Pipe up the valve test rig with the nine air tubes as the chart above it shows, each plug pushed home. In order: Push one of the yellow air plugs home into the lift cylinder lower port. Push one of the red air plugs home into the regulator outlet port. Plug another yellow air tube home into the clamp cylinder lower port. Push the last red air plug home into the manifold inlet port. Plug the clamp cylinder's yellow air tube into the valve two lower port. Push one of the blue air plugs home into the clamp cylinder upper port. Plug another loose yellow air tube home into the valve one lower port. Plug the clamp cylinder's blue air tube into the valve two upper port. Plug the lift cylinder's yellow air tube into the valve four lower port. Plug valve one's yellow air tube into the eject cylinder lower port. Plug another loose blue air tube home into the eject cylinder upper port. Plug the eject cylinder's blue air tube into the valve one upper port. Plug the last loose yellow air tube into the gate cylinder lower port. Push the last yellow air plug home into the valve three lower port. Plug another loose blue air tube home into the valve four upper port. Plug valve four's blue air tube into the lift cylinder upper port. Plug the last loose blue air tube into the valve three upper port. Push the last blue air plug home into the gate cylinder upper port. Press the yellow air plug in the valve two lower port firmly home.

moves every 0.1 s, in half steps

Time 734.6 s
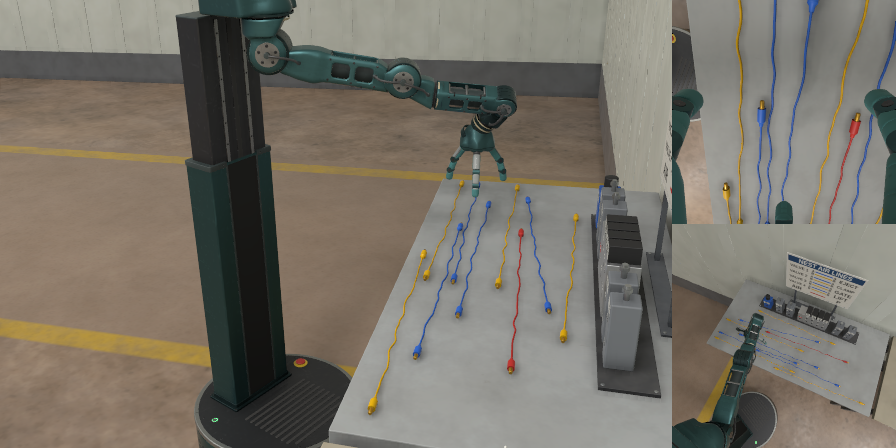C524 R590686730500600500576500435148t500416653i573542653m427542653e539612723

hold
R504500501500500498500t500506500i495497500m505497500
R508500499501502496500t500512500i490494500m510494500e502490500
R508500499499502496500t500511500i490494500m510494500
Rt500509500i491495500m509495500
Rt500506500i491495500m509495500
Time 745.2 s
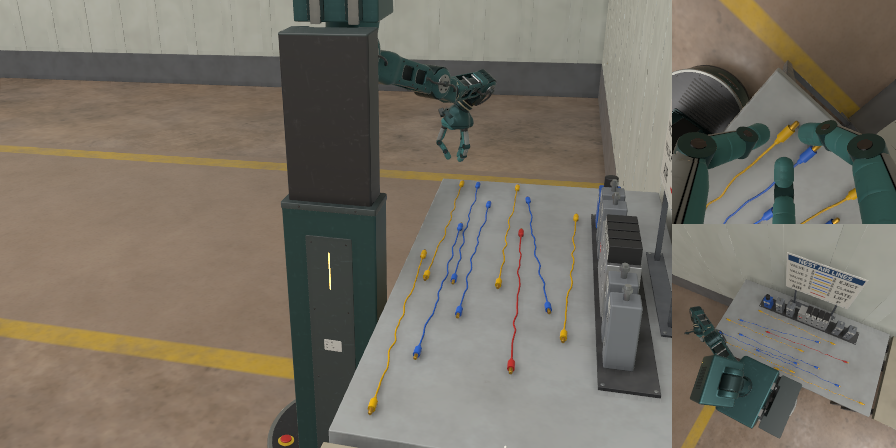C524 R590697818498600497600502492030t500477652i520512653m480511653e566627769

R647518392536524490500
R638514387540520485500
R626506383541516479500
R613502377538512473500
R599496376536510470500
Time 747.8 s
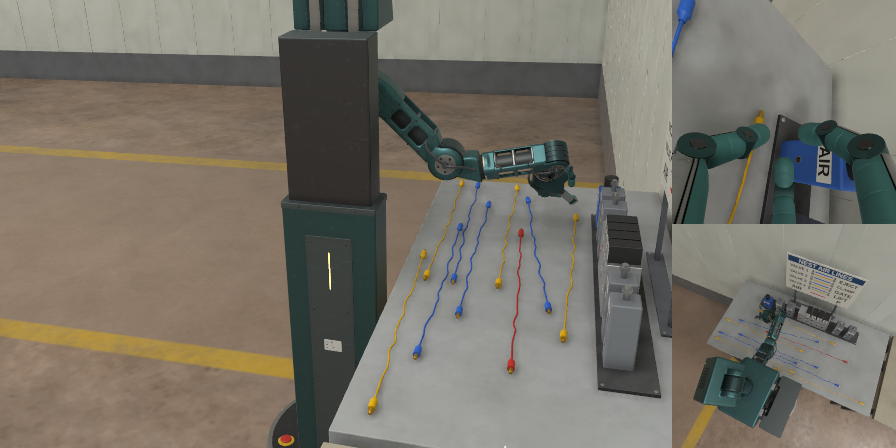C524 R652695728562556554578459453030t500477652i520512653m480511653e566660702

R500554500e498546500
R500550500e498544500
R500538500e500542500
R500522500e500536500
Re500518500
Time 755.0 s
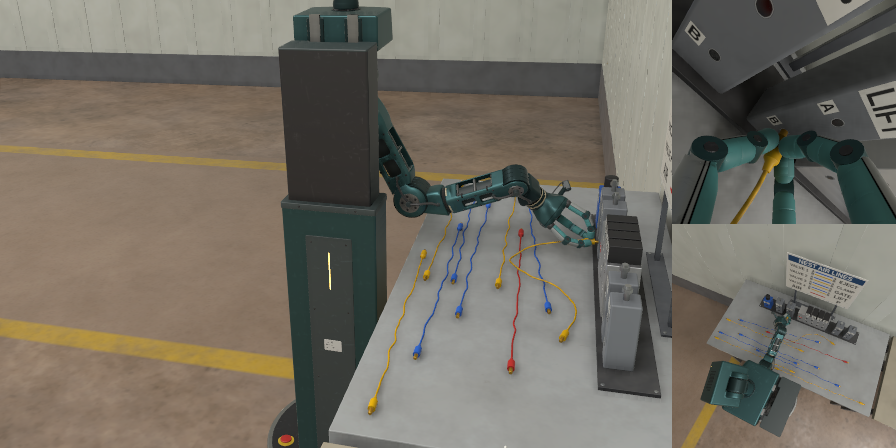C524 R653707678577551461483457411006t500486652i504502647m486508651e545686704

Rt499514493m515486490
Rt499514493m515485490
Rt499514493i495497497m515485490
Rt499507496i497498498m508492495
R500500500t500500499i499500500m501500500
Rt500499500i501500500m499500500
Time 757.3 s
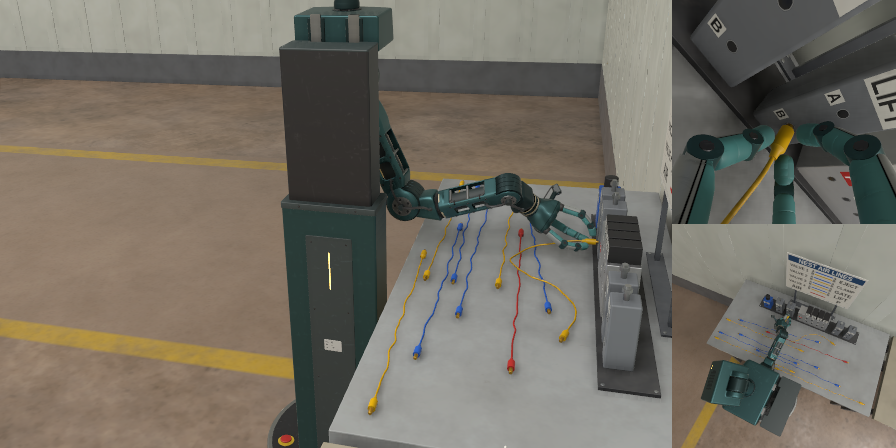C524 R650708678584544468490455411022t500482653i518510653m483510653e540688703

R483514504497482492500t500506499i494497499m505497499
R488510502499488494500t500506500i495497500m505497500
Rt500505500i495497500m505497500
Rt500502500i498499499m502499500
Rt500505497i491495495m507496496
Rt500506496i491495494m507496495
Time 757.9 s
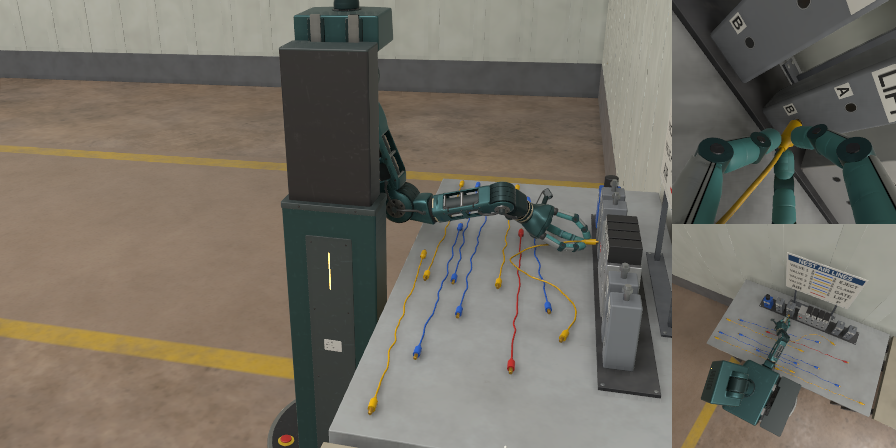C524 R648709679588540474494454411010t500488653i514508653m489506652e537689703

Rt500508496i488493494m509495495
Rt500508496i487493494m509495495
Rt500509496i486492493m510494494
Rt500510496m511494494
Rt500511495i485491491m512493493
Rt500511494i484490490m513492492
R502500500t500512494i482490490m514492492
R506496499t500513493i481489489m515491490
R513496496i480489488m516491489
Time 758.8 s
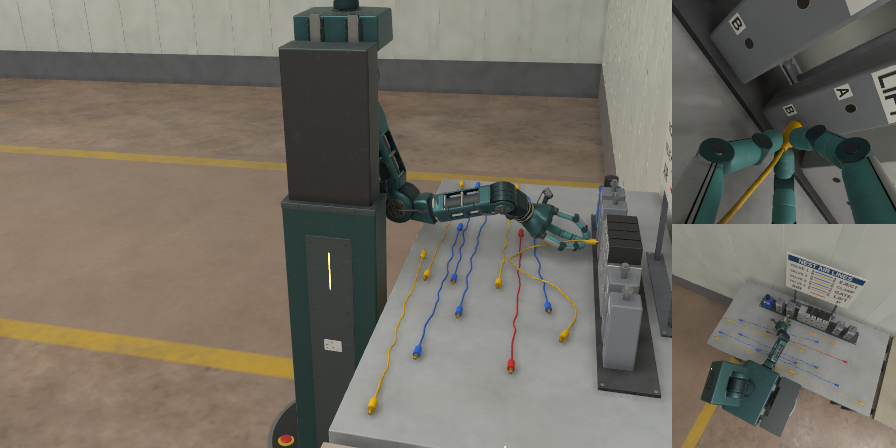C524 R649709679588541474494454411007t500490652i512507653m491505651e537689703

R521498493t500514492i480488487m517490488
R526498489t500515492i479488487m518490488
R530500488t500516491i478487486m519489487
Rt500517491i477487485m520488487
Rt500517490i476486484m521488486
R515500496t500518490i475486483m522487485
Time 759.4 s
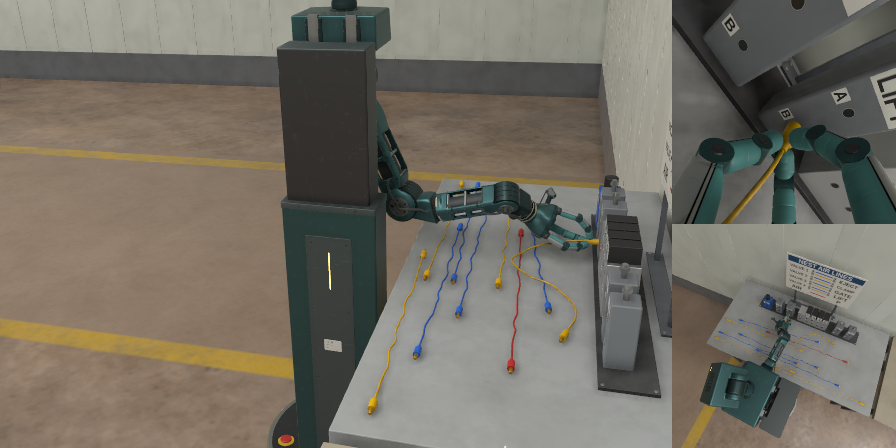C524 R650709678588541474495455411007t500490652i512507652m491505651e540688702

R502500500t500519489i474485482m523487484
R496500501t500520488i473485481m524486483
R496500501
Rt500518490i475486483m522488485
Rt500516491i477487485m520489486
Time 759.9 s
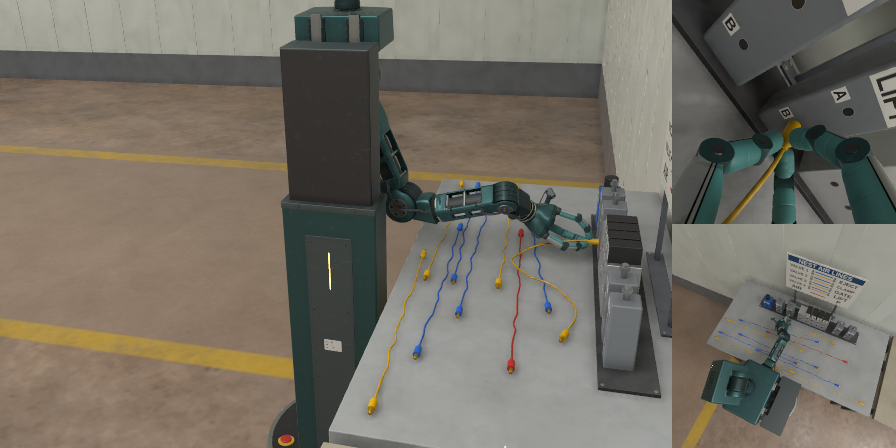C524 R650709678588540474494454411006t500490652i512507652m491505651e538689703

Rt500518490i475486483m521488484
Rt500515491i478487485m519489486
Rt500504496i489494493m507496494
R498500502t500492500i503502499m494504500
Rt500487501i508504500m489506501
R494496503t500487502i509505501m488507502
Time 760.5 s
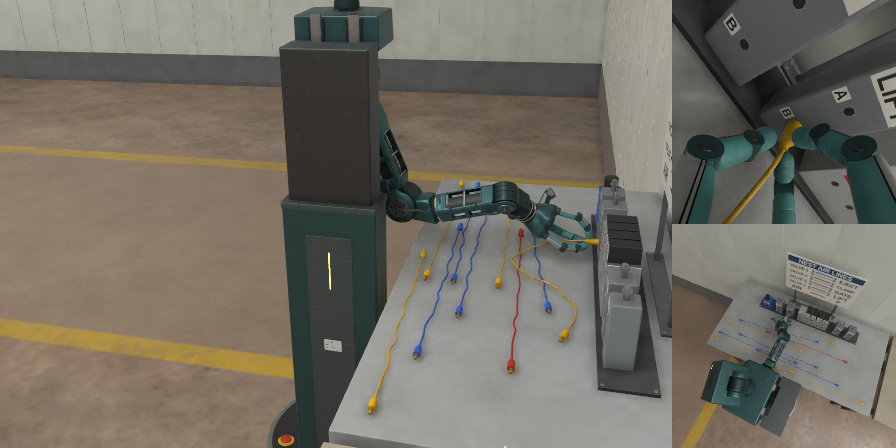C524 R650709678588541474494454411016t500483652i515509652m487508651e538688703

R485490504t500493501i507504501m492505502
R475482507i502501500m497502501
R462474511
R457466521500492500500
R457456535500480502500
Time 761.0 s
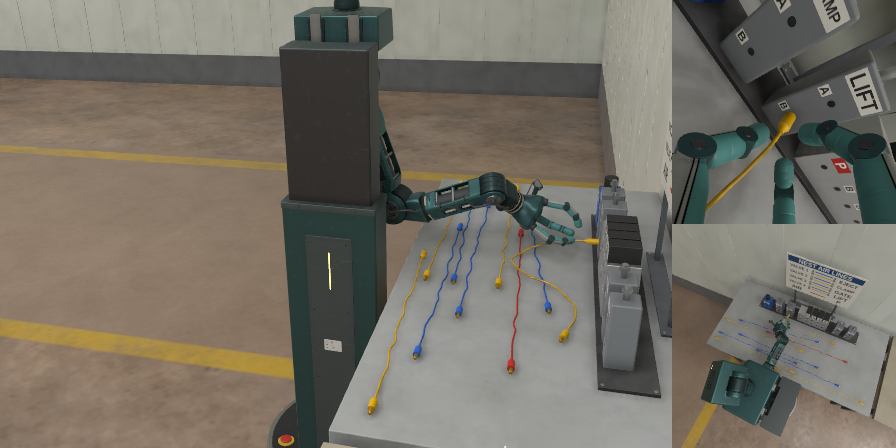C524 R641703682588541477498454411031t500476653i520512652m479512653e533691705

R467454554499470504500
R480460576501466506500
R492470594501464506500
R501476603501466504500
R505480605499468504500
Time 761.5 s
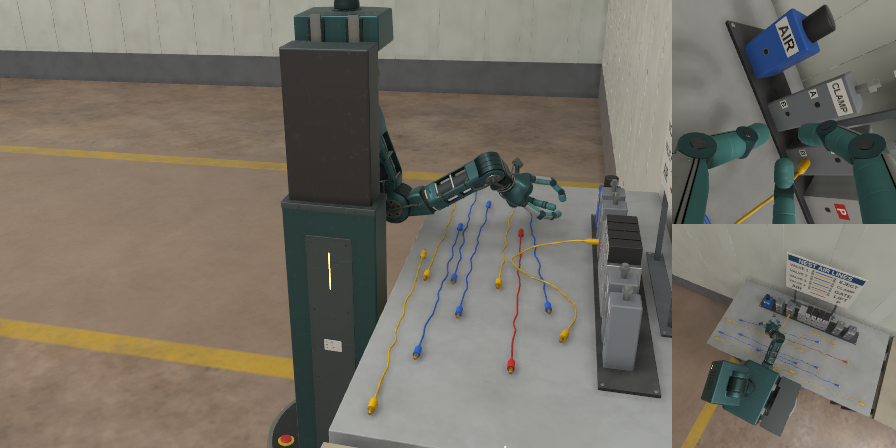C524 R638694705589545503526455414031t500476653i520512652m479512653e534690706

R507482604499468504500
R509484604499468504500
R511486602499468504500
R510488596499466504500
R507490584499466504500
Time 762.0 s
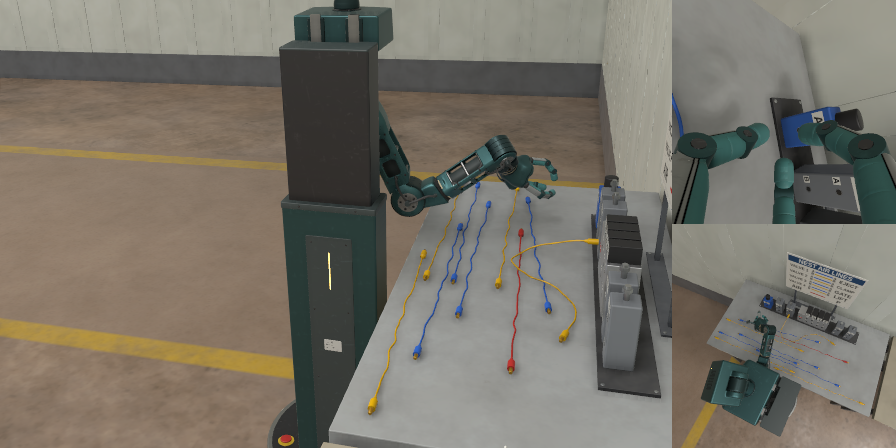C524 R640691731583548528550456426031t500476653i520512652m479512653e542688710

R507492568499472504500
R506494549499480504500
R502496531500486502500
R500498514
hold
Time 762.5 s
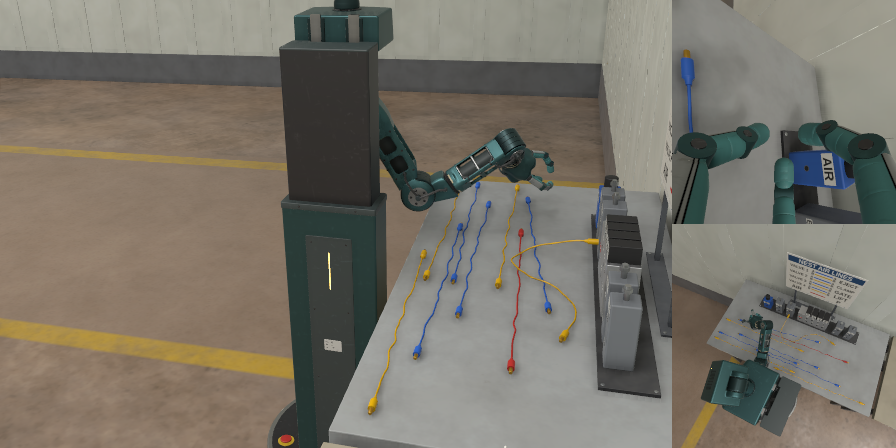C524 R640690741578550539561456434031t500476653i520512652m479512653e548685712

hold
hold
B497500500
B490500500
B478500501
B466500502
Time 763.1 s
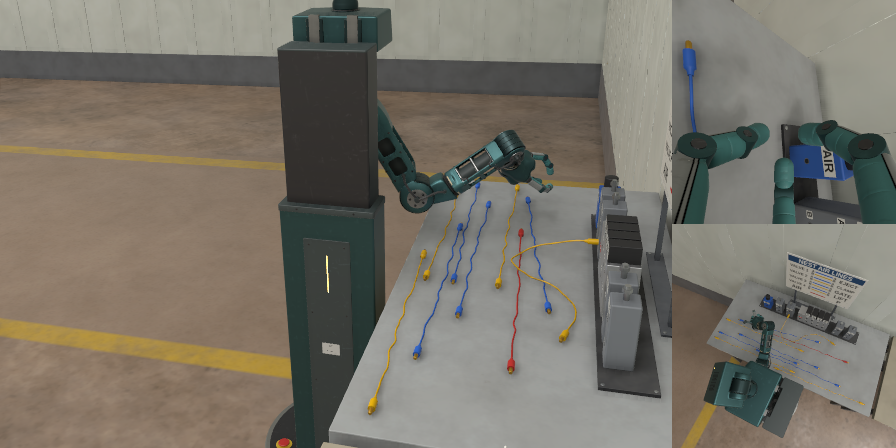C524 R639690738578550538561456434031t500476653i520512652m479512653e547685708

R497496492 B456500502
B447500502
B440500503
B435500503
B432500504
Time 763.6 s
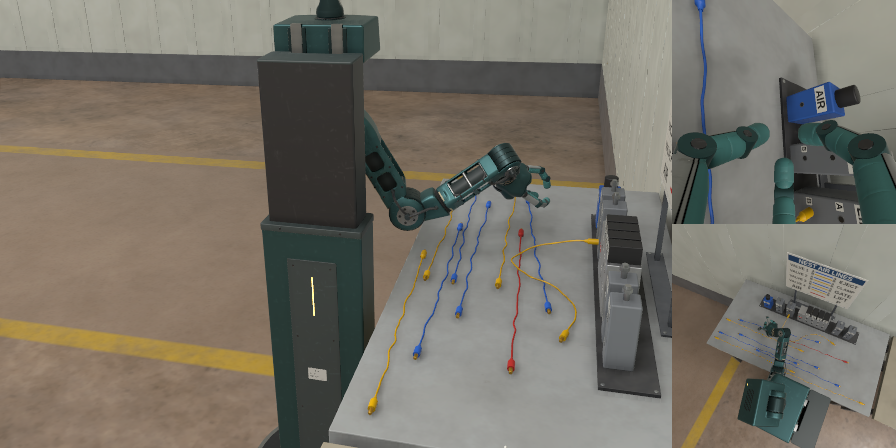C524 R630690712577550539561456434031t500476653i520512652m479512653e539685682

B430500504
B431500504
B435500503
B441500503
B448500503
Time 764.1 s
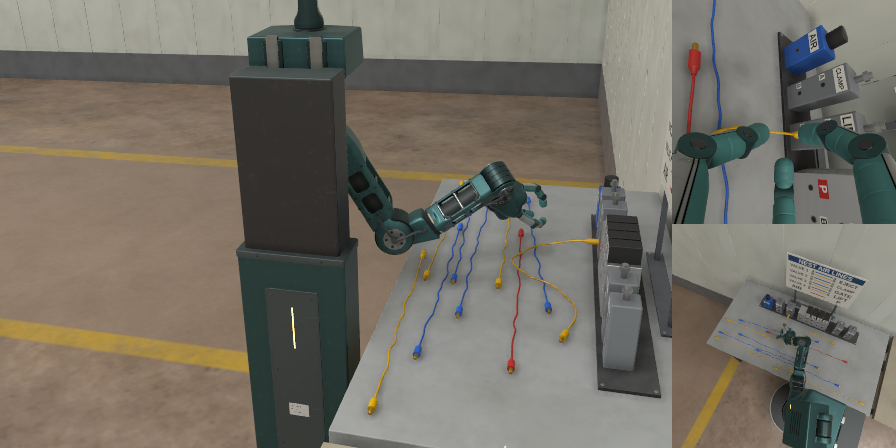C524 R619689677577550540562457435031t500476653i520512652m479512653e528685649

B457500502
B467500502
B479500501
B490500500
hold
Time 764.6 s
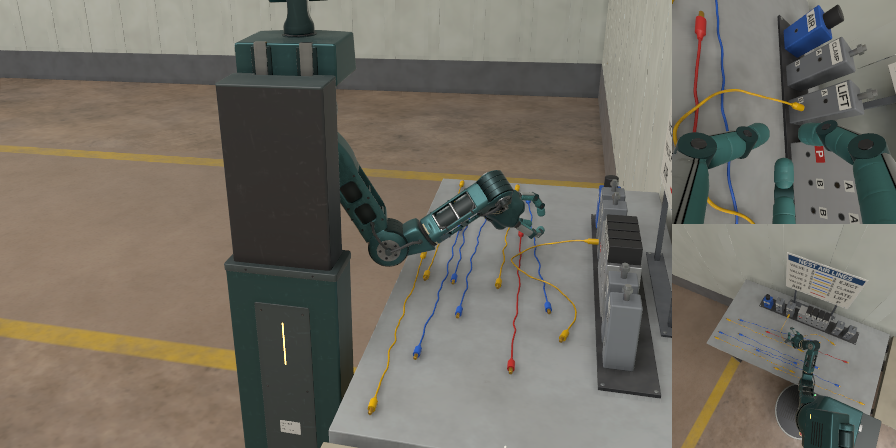C524 R615689666577550541563457435031t500476653i520512652m479512653e524685635

hold
hold
hold
hold
R496504514500494500500
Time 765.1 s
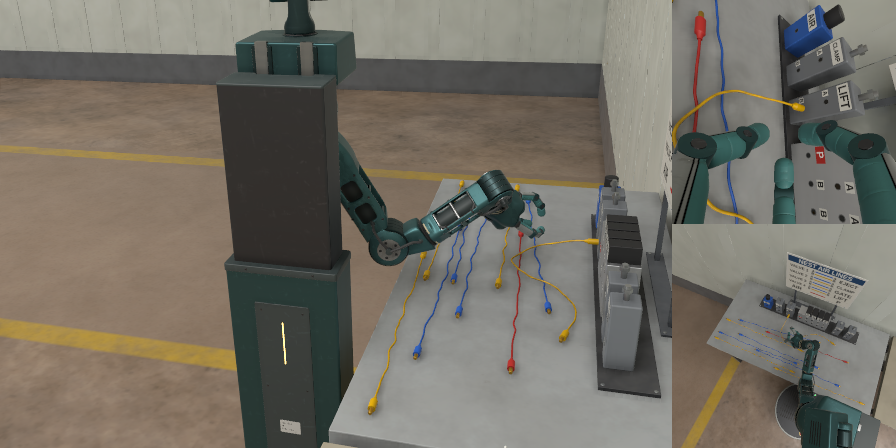C524 R615690666577550541562457435031t500476653i520512652m479512653e524685635

R494508533500488502500
R491514553498480504500
R489518567498474504500
R487522583498472504500
R486528593498470504500
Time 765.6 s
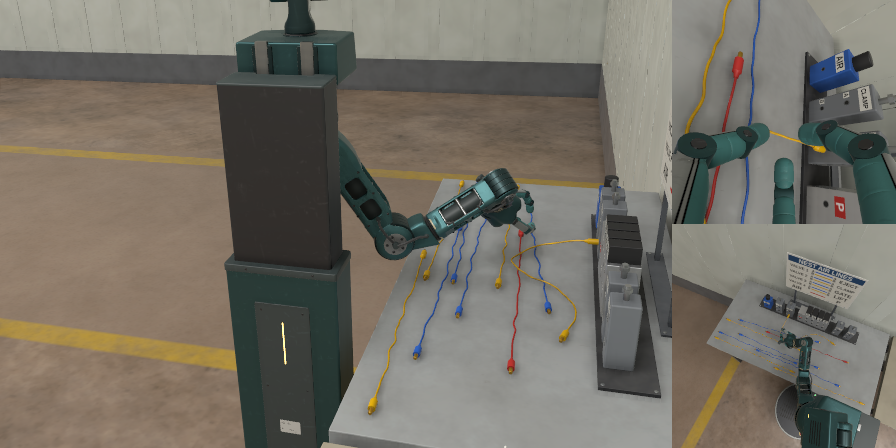C524 R613694681567552553574457448031t500476653i520512652m479512653e527683639

R486532593498470504500
R489536581498472504500
R494536564498474502500
R500534544498478502500
R503528527498484502500
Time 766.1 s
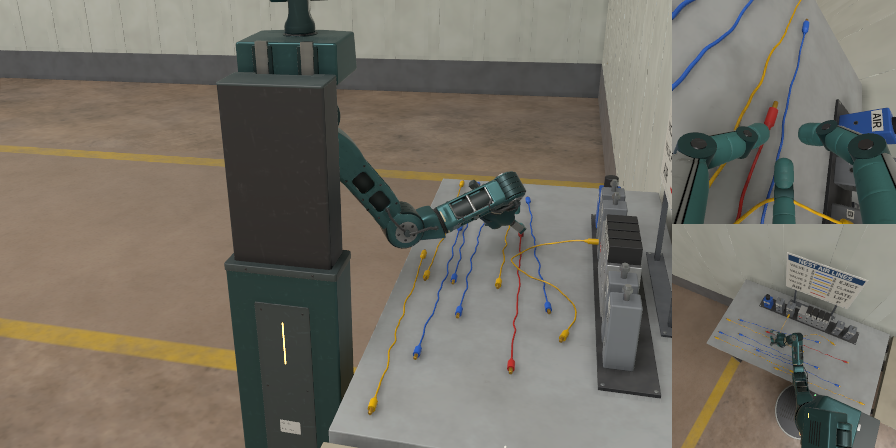C524 R610703701551555566585458469031t500476653i520512652m479512653e532679646

R504522513498490502500
R501512504
R500504502500498500500
hold
hold
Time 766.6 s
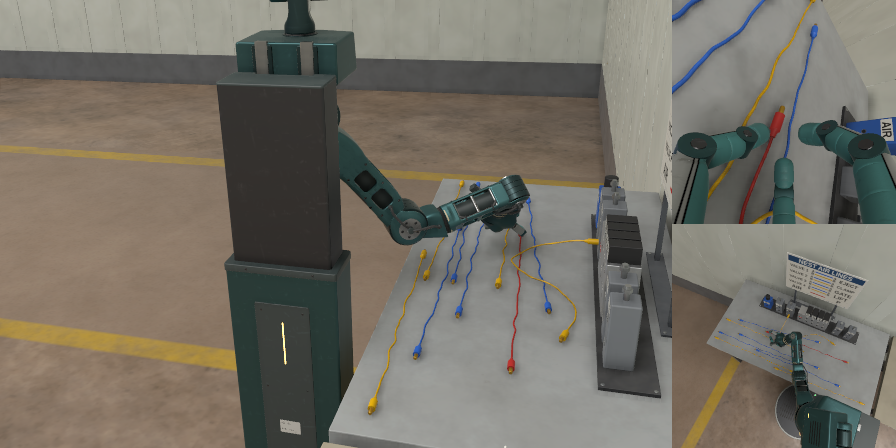C524 R610706703548556568587458473031t500476653i520512652m479512653e534678646

R511502509
R521506521
R532512534500496500500
R535518539
R530526532500496500500
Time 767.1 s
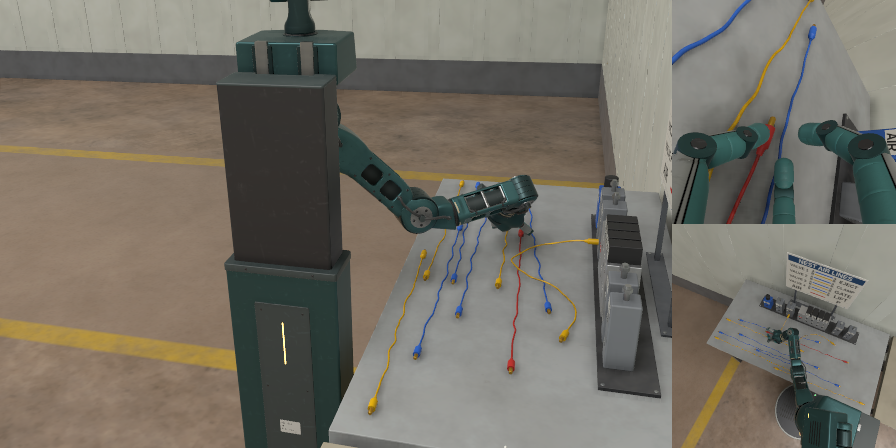C524 R616708709546556569587459475031t500476653i520512652m479512653e541672650

R520534521
R509532509
R501524504t500503500i498499500m503498500
R500516500t500509500i493496500m508495500
R500510500t500503500i498499500m503498499
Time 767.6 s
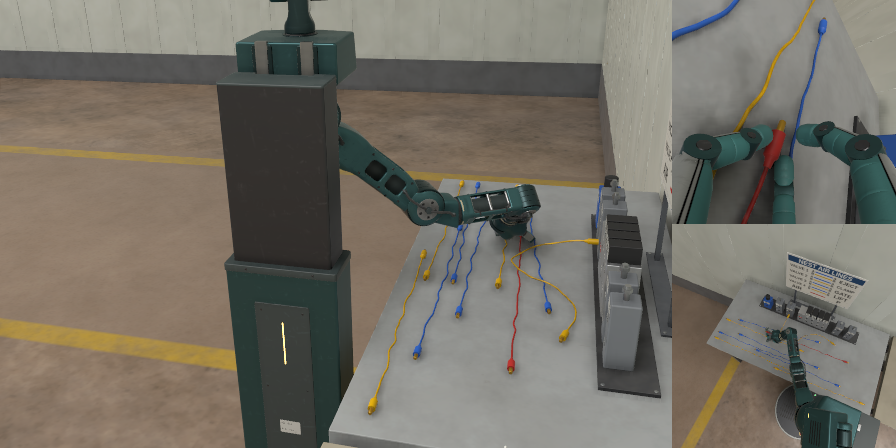C524 R619715712546556570588459476022t500482653i517510653m484509653e544669652

R500506500t500507497i491495496m509495495
R500506500t500501500i497498500m501499500
R500508500t500499501i497498501m499501501
hold
R500508500t500501500i499499499m502499499
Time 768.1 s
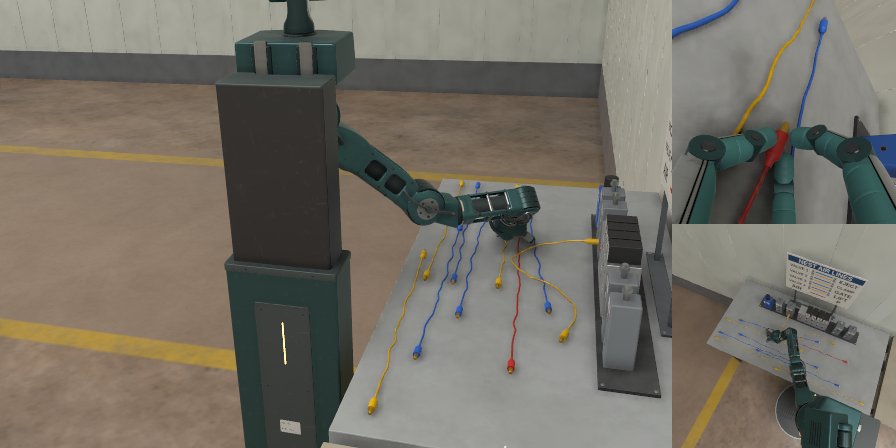C524 R619716712546555570588458475016t500484652i513507653m485508652e544668652

Rt500507497i492495495m509495495
Rt500512494i485492490m516491491
Rt500513493i485491490m518490489
R500504500m517490490
R500496500498506502500i492496495
